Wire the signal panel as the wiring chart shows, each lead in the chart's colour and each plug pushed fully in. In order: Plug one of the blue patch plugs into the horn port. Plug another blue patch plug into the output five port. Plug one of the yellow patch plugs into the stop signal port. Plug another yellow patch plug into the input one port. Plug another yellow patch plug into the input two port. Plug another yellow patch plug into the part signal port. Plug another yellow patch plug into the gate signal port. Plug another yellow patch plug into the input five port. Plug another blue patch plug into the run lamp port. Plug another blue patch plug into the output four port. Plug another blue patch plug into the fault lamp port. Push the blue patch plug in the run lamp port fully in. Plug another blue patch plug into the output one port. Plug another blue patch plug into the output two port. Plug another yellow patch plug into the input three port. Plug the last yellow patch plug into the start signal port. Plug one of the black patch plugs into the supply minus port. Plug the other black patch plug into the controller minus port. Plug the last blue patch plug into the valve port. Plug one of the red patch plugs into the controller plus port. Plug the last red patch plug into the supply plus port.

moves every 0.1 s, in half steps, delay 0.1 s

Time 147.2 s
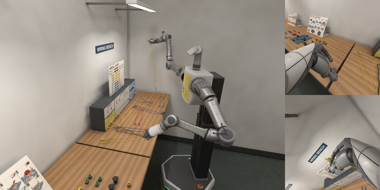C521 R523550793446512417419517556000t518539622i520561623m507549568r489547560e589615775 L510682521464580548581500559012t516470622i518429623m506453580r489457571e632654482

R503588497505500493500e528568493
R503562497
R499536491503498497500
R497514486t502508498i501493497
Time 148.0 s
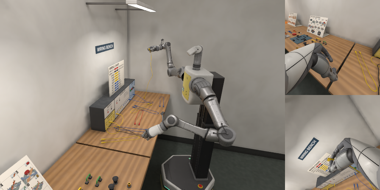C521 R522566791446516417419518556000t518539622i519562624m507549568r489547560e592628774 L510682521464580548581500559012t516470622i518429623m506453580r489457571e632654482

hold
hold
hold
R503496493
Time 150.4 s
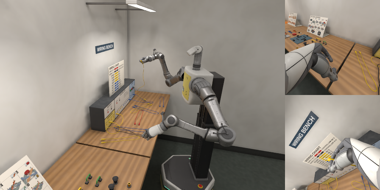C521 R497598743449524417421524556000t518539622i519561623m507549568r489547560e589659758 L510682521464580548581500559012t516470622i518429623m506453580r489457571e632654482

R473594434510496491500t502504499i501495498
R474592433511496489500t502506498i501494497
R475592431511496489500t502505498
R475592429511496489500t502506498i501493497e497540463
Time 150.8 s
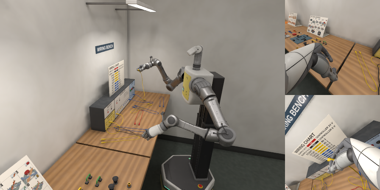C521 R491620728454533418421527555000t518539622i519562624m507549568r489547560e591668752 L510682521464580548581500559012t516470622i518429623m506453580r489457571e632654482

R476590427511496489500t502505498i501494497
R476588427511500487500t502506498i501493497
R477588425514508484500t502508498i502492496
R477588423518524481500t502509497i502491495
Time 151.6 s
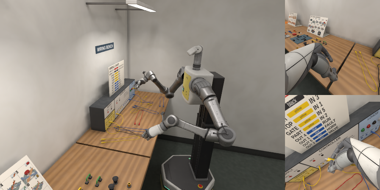C521 R479661696447561441449532580000t518540622i520561623m507549568r489547560e578683727 L510682521464580548581500559012t516470622i518429623m506453580r489457571e632654482

R476588421509548471500
R474588422506548472500
R470590425502550477500e447512391
R463594433499554487500e460508395
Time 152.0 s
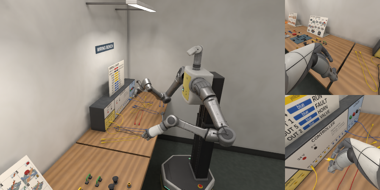C521 R472684677443576468493535594000t518540622i520561623m507549568r489547560e566688704 L510682521464580548581500559012t516470622i518429623m506453580r489457571e632654482

R454596446498554495500e469502399
R441592465498546499500e467492417
R432588483498536499500e458482440
R435570503498522499500e459478466
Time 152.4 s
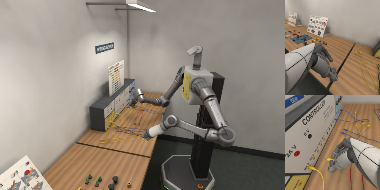C521 R461703669437577486523535591000t518540622i520561623m507549568r489547560e558686685 L510682521464580548581500559012t516470622i518429623m506453580r489457571e632654482

R445550516e467480490
R460532517
R474520514
R486510508
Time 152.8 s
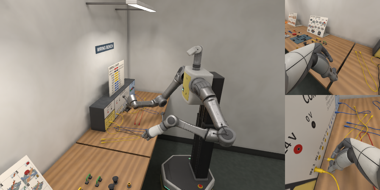C521 R449713671437577490529535589000t518540622i520561623m507549568r489547560e552683684 L510682521464580548581500559012t516470622i518429623m506453580r489457571e632654482

R495504507
Rt503509497i501491496
Rt503505498i500494497
Rt502504499i499495498
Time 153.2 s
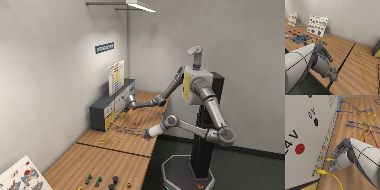C521 R448714671437577490529536589000t518539622i520561623m507549568r489547560e552683684 L510682521464580549581500559012t516470622i518429623m506453580r489457571e632654482

Rt503504499i500495498m500500501r500500501
Rt503505498
Rt503505498
Rt503505499
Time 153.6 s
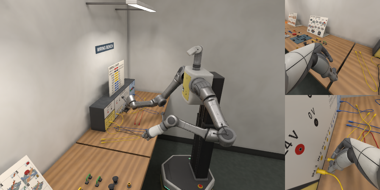C521 R448714672437577490529536589000t518539622i519562624m507549568r489547561e552683684 L510682521464580549581500559012t516470622i518429623m506453580r489457571e632654482

Rt503505499
R501500503t503505499
R500500504t503505498
Rt503505498
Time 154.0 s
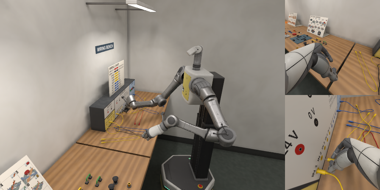C521 R448715672437577490529536589000t518539622i519562624m507549568r489547561e552683684 L510682521464580549581500559012t516470622i518429623m506453580r489457571e632654482

R503498503t503505499
Rt503505499
Rt503505499
Rt503505498
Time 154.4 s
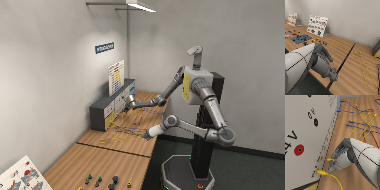C521 R448715672437577490529536589000t518539622i519562624m507549568r489547561e552683684 L510682521464580549581500559012t516470622i518429623m506453580r489457571e632654482

R499498502t503505498
R494496504498504495500t503505498
R492494504496506492500t503504499
R492494504t503505498
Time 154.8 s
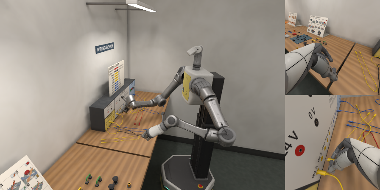C521 R447714672439578490532536588000t518539622i519562624m507549568r489547561e550681683 L510682521464580549581500559012t516470622i518429623m506453580r489457571e632654482

R494496504t503504499
R492496504t503504499
R492498504t503504499
Rt503505499
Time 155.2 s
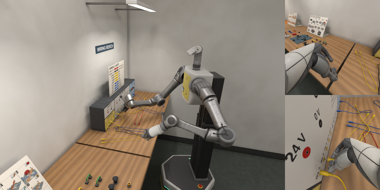C521 R445714673439579490533536587000t518539622i519562624m507549568r489547561e548680682 L510682521464580549581500559012t516470622i518429623m506453580r489457571e632654482

Rt503505499
R501498503t503505499
Rt503505498
Rt503505498
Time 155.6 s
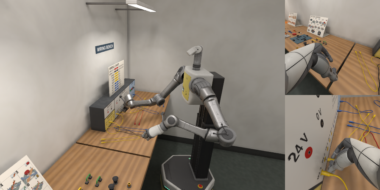C521 R445714673439579490533536587000t518539622i519562624m507549568r489547561e548680683 L510682521464580549581500559012t516470622i518429623m506453580r489457571e632654482

Rt503505498
Rt503506498i501493497
Rt503510497i502489495r500499501
R499498502t503511496i502488494r500499500
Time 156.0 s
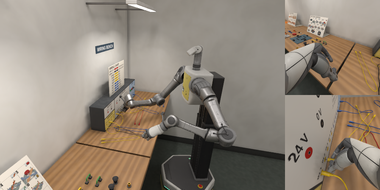C521 R445714673439579490533536587000t518539622i519561624m507549568r489546561e548680683 L510682521464580549581500559012t516470622i518429623m506453580r489457571e632654482

Rt503512496i502488494r500500499
R497498503t503512496
R492498505t503512496m500500499
R489498507t503513495i502487493
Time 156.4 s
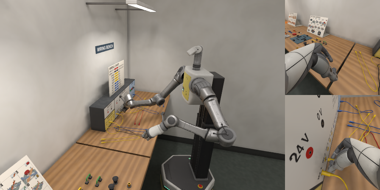C521 R444714673439579490533536587000t518540622i519561624m507549568r489546560e547679682 L510682521464580549581500559012t516470622i518429623m506453580r489457571e632654482

R487500506t503516493i503484491
R487498506t504519492i504482490
R487498506t504521490i504480488
R489498507500500500500t505523489i503478486
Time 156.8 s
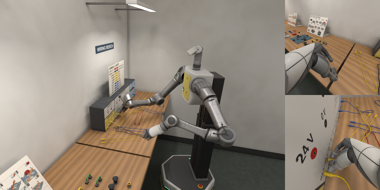C521 R442714674439579490533536587000t518540622i519561623m507549568r489546560e545678682 L510682521464580549581500559012t516470622i518429623m506453580r489457571e632654482

Rt505526487i505476484
Rt505526487
Rt505526487
Rt505526487
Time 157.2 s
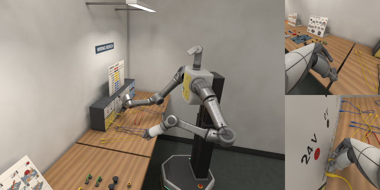C521 R441714674440579490533536587000t518540622i519561623m507549567r489546560e545677682 L510682521464580549581500559012t516470622i518429623m506453580r489457571e632654482

hold
hold
R494498504
R492498505
hold
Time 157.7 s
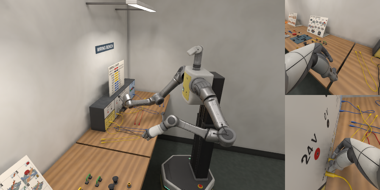C521 R441714674440579490533536588000t518540622i519561623m507549567r489546560e545677682 L510682521464580549581500559012t516470622i518429623m506453580r489457571e632654482

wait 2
R496498505t502514494i502487493
R499498504t500500501i500499500
R501498503t500499500i500501500
hold
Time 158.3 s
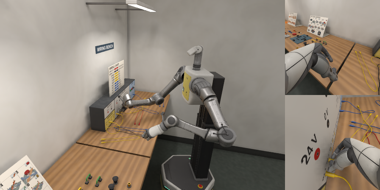C521 R441714674440579490533536588000t518539623i519561623m507549567r489546560e545677682 L510682521464580549581500559012t516470622i518429623m506453580r489457571e632654482

R501496503t500499500i500501500
R505490504t500499500i500502500
R514470507t499495500i499506500m500500501r500500501
R526452510500498500500t499492500i499508500m500499506r500498505e506504517
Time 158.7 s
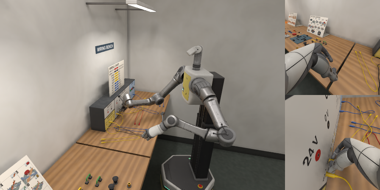C521 R442711675439579490533536587004t517537623i519564623m507549568r489546560e546678683 L510682521464580549581500559012t516470622i518429623m506453580r489457571e632654482

R550444497503488499500t499494500r500497507e523516525
R575444488506478500500m500500506r500498507e543530529
R595450497511462500500m500500506r500499506e562540551
R603456515515448499500m500499506e576538582
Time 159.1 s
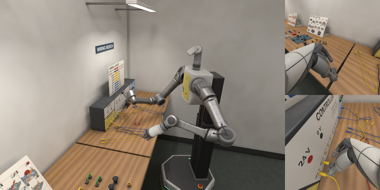C521 R454700673441579485521533592012t516531623i518570624m507548575r489544568e555684691 L510682521464580549581500559012t516470622i518429623m506453580r489457571e632654482

R600464548516444502500m500500502e584526612
R590468579516442504500m500500502r500500501e593508635
R585472592515442506500e603492647
R582472595512442507500e614472652
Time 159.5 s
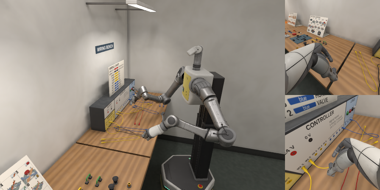C521 R475693684448581472480521596012t516531623i518571624m507547579r489543571e576687719 L510682521464580549581500559012t516470622i518429623m506453580r489457571e632654482

R580470594512440509500
R580470594513442511500
R581470597510442512500
R578470593508442512500e651380622
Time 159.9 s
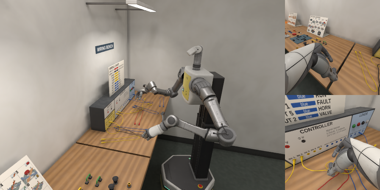C521 R493687704458581459440509580012t516531623i518571624m507547580r489543571e606673750 L510682521464580549581500559012t516470622i518429623m506453580r489457571e632654482

R566474576507452511500e624382591
R550480555503466510500e590404557
R527488531502482507500
hold
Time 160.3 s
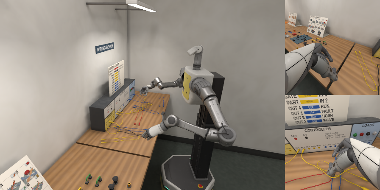C521 R506682719466580450418501557012t516531623i518571624m507547580r489543571e626652764 L510682521464580549581500559012t516470622i518429623m506453580r489457571e632654482

hold
R502498501500500500500
hold
hold
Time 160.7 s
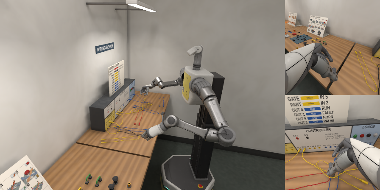C521 R506682719466580450417500556012t516531623i518571624m507547580r489543571e626652764 L510682521464580548581500559012t516470622i518429623m506453580r489457571e632654482

R503500499 B500499495
B500496485
B501493474
B502491464
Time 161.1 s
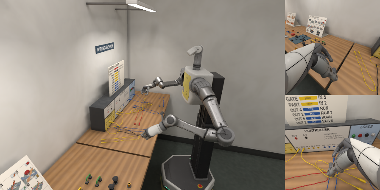C521 R509682723465580451419500559012t516531623i518571624m507547580r489543571e632652765 L507682526466580550582500557012t516470622i518429623m506453580r489457571e626654484

B501488454
B501486445
B502484438
B502483432
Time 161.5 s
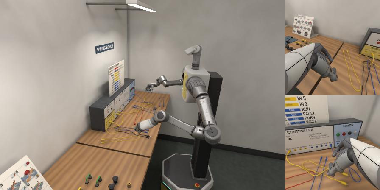C521 R525682746458580457429500570012t516531623i518571624m507547580r489543571e655652769 L493682551474580554590500544012t516470622i518429623m506453580r489457571e602654492

B501481427
B501480424
R504498501 B502480423
B502480423
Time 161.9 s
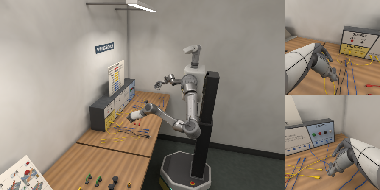C521 R555682775449580468446500584012t516531623i518571624m507547580r489543571e687652767 L480682592487580559597500522012t516470622i518429623m506453580r489457571e573654510

B501480424
B501481427
B502483432
B502484438
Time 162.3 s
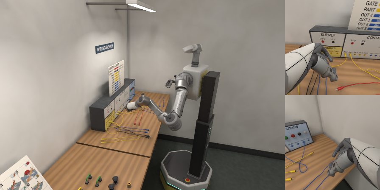C521 R592682796443580480467500594012t516531623i518571624m507547580r489543571e718652759 L477682635500580560600500499012t516470622i518429623m506453580r489457571e549654534

B501486445
B501488454
B501491463
B501494474
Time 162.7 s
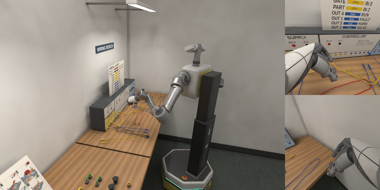C521 R619682806441580489482500598012t516531623i518571624m507547580r489543571e736652750 L480682665510580559599500484012t516470622i518429623m506453580r489457571e536654551

B501496485
hold
hold
hold
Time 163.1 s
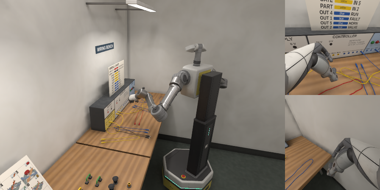C521 R626682807440580492486500599012t516531623i518571624m507547580r489543571e739652748 L481682672512580559598500480012t516470622i518429623m506453580r489457571e534654555

hold
hold
L509502522
L516508549
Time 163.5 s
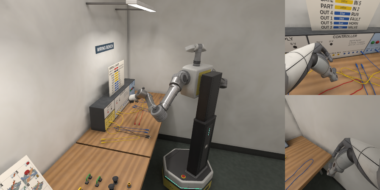C521 R626682807440580492486500599012t516531623i518571624m507547580r489543571e739652748 L482682672512580559598500480012t516470622i518429623m506453580r489457571e534656557

L522512572500498500500
L527514589
L531514601
L533516606500498500500e480564610
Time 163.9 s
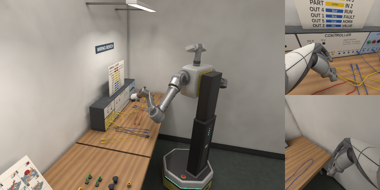C521 R625682807441580492486500599012t516531623i518571624m507547580r489543571e739652748 L486685690511580559598500481012t516470622i518429623m506453580r489457571e529670575

L535518607e486558612
L534518609e493550615
L534516609502498501500e500544615
L532518608e504536615
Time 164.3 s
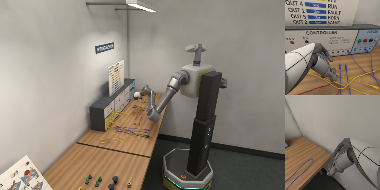C521 R625682807440580492486500599012t516531623i518571624m507547580r489543571e739652748 L494689714511580559598500482012t516470622i518429623m506453580r489457571e528682600

L532518608500498500500e507530614
L533516606500498500500e511522613
L533518606e515516608
L533518606502498501500e518510607
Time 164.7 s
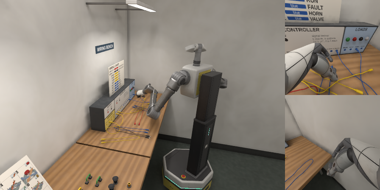C521 R626682807440580492486500599012t516531623i518571624m507547580r489543571e739652748 L502694742510580559599500484012t516470622i518429623m506453580r489457571e530687625

L533518606e520502606
L533518606500498500500e521496604
L533518606e524490603
L531522606503498499500e521484598
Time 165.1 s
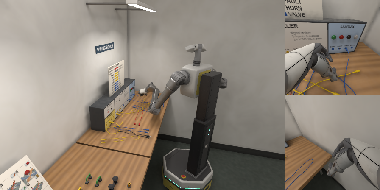C521 R626682807440580492486500599012t516531623i518571624m507547580r489543571e739652748 L509699766509580559599500485012t516470622i518429623m506453580r489457571e535686648

L529536599e493466583
L524554584502496501500e480460570
L511566551e498480546
L503568520e514500520
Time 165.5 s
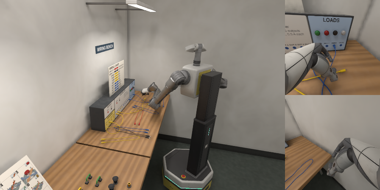C521 R626682807440580492486500599012t516531623i518571624m507547580r489543571e739652748 L515708785507580560599501487012t516470622i518429623m506453580r489457571e534680664

L502552501
L498532493
L498516493
L499506497
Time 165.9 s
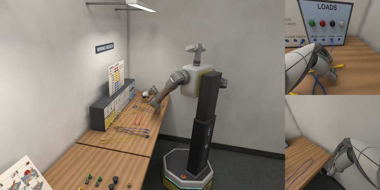C521 R626682807440580492486500599012t516531623i518571624m507547580r489543571e739652748 L515718786508580560599500487012t516470622i518429623m506453580r489457571e536681664

hold
hold
hold
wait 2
L498498495
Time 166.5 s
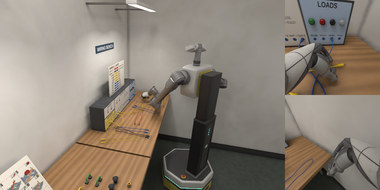C521 R626682807440580491486500599012t516531623i518571624m507547580r489543571e739652748 L515718786508580560599500487012t516470622i518429623m506453580r489457571e537681664

L496498492
hold
hold
hold
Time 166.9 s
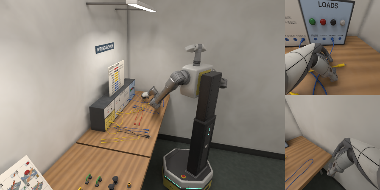C521 R626682807440580491486500599012t516531623i518571624m507547580r489543571e739652748 L514718785508580560599500487012t516470622i518429623m506453580r489457571e536681663

L497500514500502500500
L495504530500504500500
L495510541500504500500
L495516541500504500500
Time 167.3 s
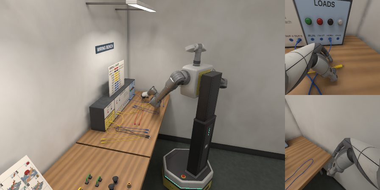C521 R626682807440580492486500599012t516531623i518571624m507547580r489543571e739652748 L514720792509580559599500485012t516470622i518429623m506453580r489457571e537679669

L497520526
L498522510500502500500
L500522500
L501516496
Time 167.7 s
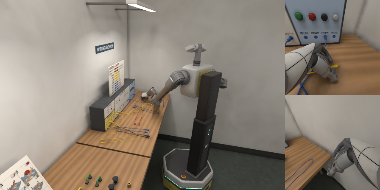C521 R626682807440580492486500599012t516531623i518571624m507547580r489543571e739652748 L513725796510580559599500483012t516470622i518429623m506453580r489457571e539677673

L501510496
L501504498
hold
hold
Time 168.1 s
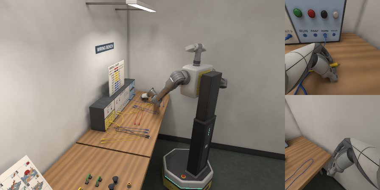C521 R626682807440580491486500599012t516531623i518571624m507547580r489543571e739652748 L513727796510580559599500483012t516469622i518429623m506453580r489457571e540678674

L499500497t500499500
Lt500496501i500504501
hold
Lt501496500i501505500
Lt501495500i501506500
Lt501495500
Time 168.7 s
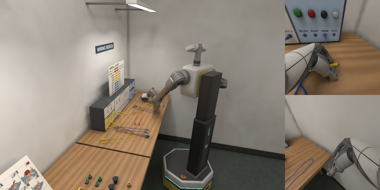C521 R626682807440580491486500599012t516531623i518571624m507547580r489543571e739652748 L513727796510580559599500483004t517464622i519434624m506453580r489457571e540677674

Lt501496500i500505500
Lt500500501i500503500
Lt500496499i500505498
Lt501491497i502510496m500500497r500500497
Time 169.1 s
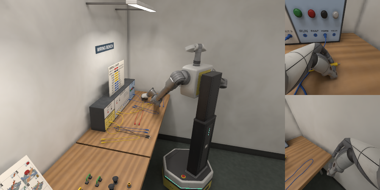C521 R626682807440580491486500599012t516531623i518571624m507547580r489543571e739652748 L513727796510580559599500483001t518462623i519437624m506453580r489457571e540677674

Lt501487495i502513493
Lt501488495i502512494m500500496r500500497
Lt501491497i501508496m500500497r500500497
Lt500495499i501505498m500500497r500500497
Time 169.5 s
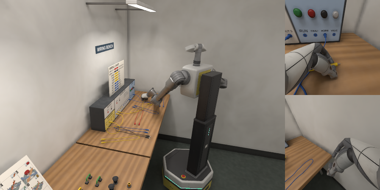C521 R626682807440580491486500599012t516531623i518571624m507547580r489543571e739652748 L513727796510580559599500483000t518461622i519438623m507453575r489457567e540678674

Lm500500497r500500497
Lm500500497r500499497
L501486498t501493498i501507497m500500497r500499497e491494501
L499470497t501492497i501508496m500500497e487492500
